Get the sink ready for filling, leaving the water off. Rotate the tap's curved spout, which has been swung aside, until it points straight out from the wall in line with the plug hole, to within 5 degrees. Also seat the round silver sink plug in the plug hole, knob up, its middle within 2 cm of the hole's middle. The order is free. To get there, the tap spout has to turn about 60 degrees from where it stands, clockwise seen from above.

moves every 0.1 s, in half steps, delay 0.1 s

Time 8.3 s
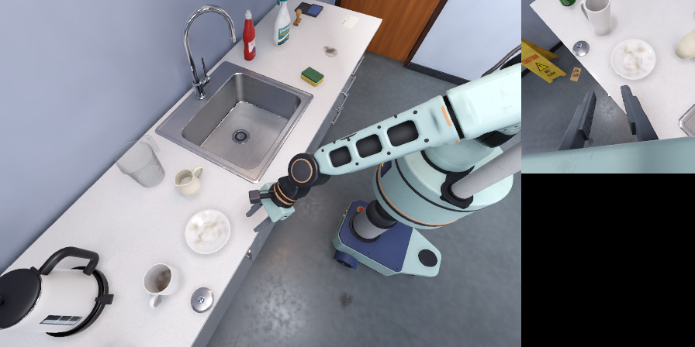C560 R489659298443577472454498589036e599553317

R440512391e478574437
R443516397498498498500e471574450
R444522404e466578459
R446532414
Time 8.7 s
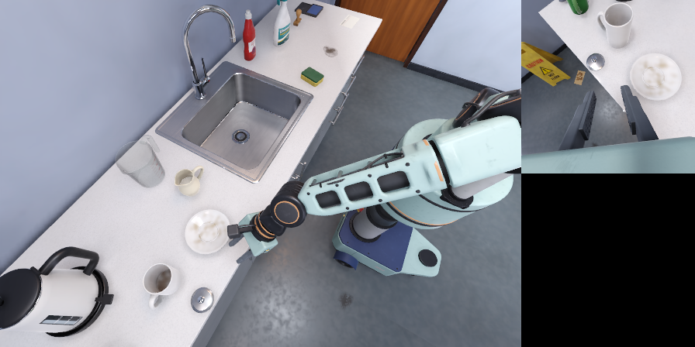C560 R479662279443577471453499588036e595565306

R447544422
R449556432
R451566444498498498500
R459562463
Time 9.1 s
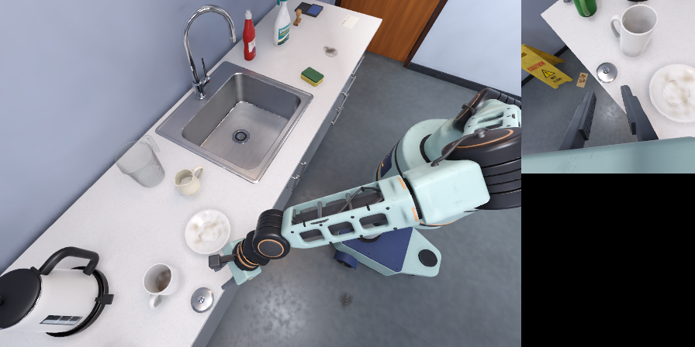C560 R470669266444578471453499588036e589581300

R469552477
R482530491
R491516497500500502500
hold
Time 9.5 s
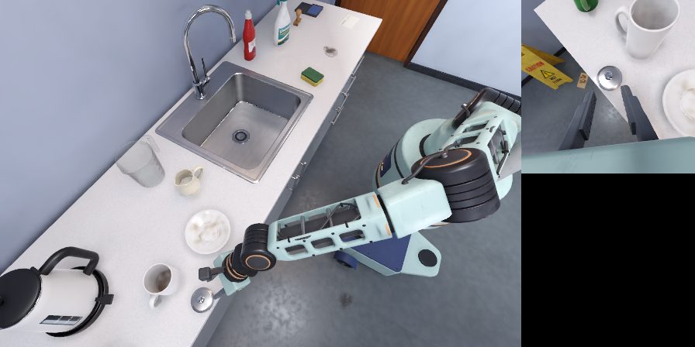C560 R464678262445578470452500588036e583594299

hold
R498498502
R499498504
hold
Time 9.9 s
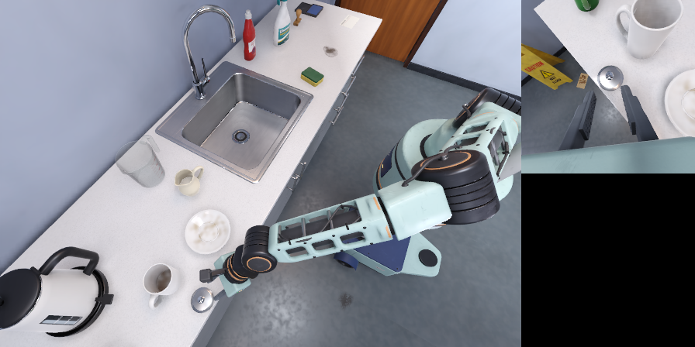C560 R465678261444578470452500588036e583594298

hold
R500500500
R497508494
R488522488
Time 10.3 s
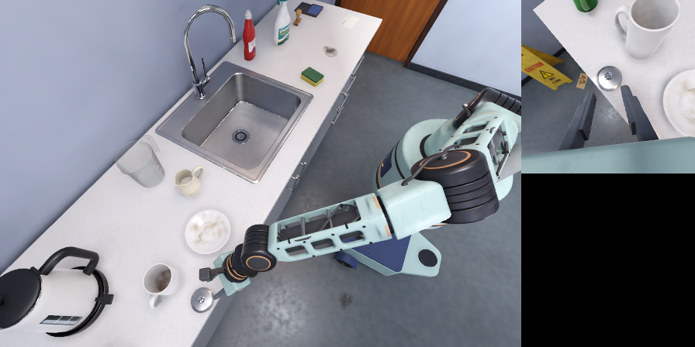C560 R464678262444578470453500588036e583594298

R473542485
R460560479
R457564477
R462560478
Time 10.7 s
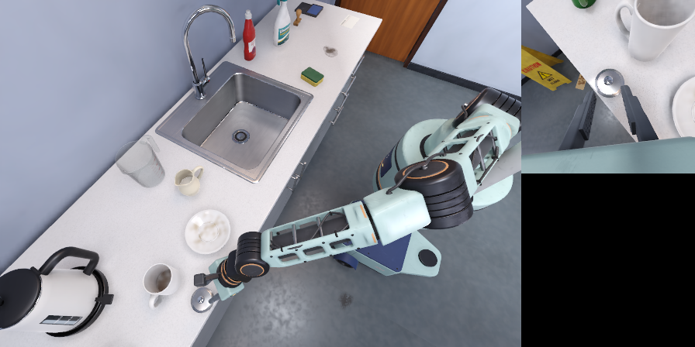C560 R459686259445578470453500588036e579603299

R471548483
R477540488
R480532489
R482530491
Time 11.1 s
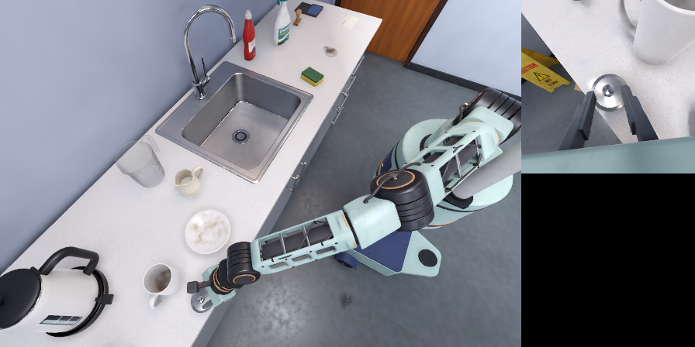C560 R454694256445578470453500588036e574619302

R487522494
R493514495
hold
hold
